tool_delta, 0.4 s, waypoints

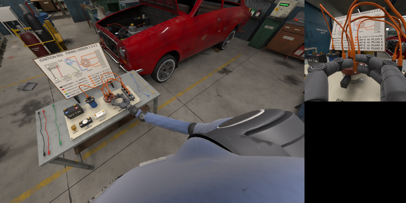R -367 755 639, -82 -5 57, 57 10 82, 5, tips 0 -16 158, 15 9 160, -15 15 159. Base. Camera 1722, 0 79 61, 100 0 0

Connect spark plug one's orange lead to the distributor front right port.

R547499553494494490495t500514491i500486492m500487493 B500500500
